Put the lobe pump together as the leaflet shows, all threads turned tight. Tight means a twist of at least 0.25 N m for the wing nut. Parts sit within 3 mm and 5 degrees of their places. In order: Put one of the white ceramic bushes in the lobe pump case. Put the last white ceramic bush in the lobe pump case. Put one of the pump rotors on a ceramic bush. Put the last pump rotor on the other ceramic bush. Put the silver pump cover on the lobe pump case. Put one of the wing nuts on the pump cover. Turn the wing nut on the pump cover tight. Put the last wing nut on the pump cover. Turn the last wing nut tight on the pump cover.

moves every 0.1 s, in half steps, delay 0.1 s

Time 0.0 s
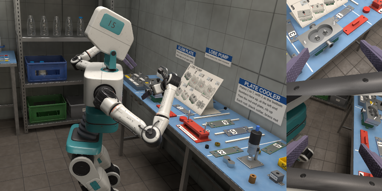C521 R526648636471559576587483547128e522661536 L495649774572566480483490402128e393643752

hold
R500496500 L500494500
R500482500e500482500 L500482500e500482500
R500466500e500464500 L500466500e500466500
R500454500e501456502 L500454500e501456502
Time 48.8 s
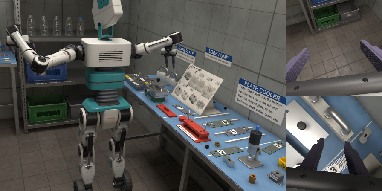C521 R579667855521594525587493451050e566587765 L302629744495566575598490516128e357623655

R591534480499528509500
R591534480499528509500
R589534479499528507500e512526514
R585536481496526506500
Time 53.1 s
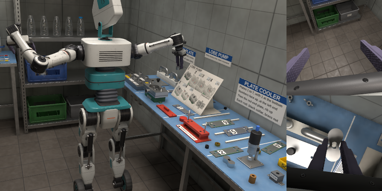C521 R590660860520595523564505423031e567588770 L302629744495566575598490516128e357623655

R427438538508500499500
R427438538510500498500
R427440538510500498500
R427438538508500499500
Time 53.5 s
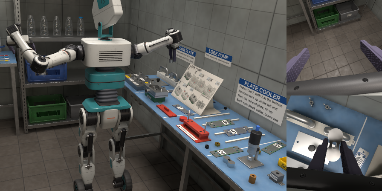C521 R574647868522593529564509423031e565584773 L302629744494566575598490516128e357623655

R425438539509500501500
R431442537509500501500e497492531
R457464522
hold
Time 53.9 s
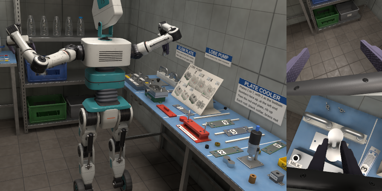C521 R561637875522591534563513424031e564581779 L302629744495566575598490516128e357623655

R500496500502500499500
R502496499
hold
hold
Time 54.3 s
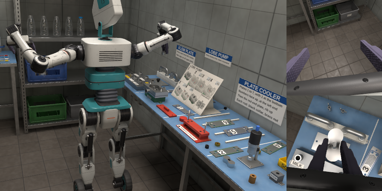C521 R561636875523591534564513424031e564581779 L302629744495566575598490516128e357623655

B495500500
B486500500
B476500500
B467500500
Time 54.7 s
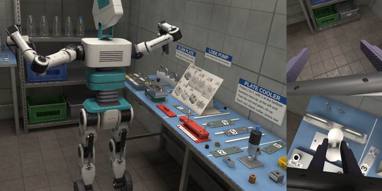C521 R563636870523591534563513424031e567581775 L304629740495567574598490516128e359623650

B459500501
B451500501
B445500501
B440500500
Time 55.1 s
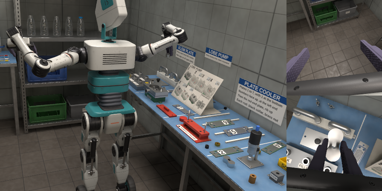C521 R570636855523591534564513424031e573581762 L312629724495567574598490516128e366623637

B436500501
B434500501
B433500501
B433500500
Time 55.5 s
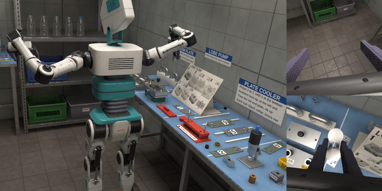C521 R584636825522591534564513424031e588581730 L326629694494566575598490517128e381623605

B434500501
B438500501
B443500501
B448500500
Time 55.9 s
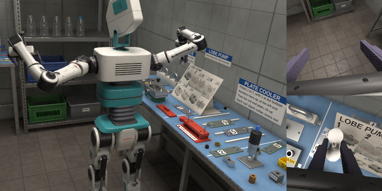C521 R594636803522591535564513424031e597581711 L336628671494566575598490517128e391623585

B455500500
B463500500
B472500501
B481500501
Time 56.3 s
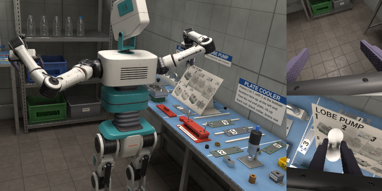C521 R603636785522591535564513424031e607581690 L345628652494566575598490517128e401623564

B490500500
hold
hold
hold
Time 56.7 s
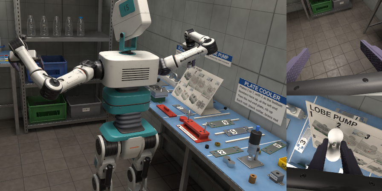C521 R603636783522591534564513424031e608581688 L346629651494566575598490517128e402623562

hold
hold
hold
hold
R458520493496504501500
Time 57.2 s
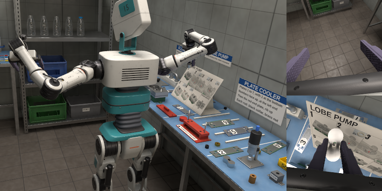C521 R603636783522591534564513424031e608581688 L346629651494566575598490517128e402623562

R418542488493510503500
R400552486491512504500
R400552486491510506500
R403552485491510506500
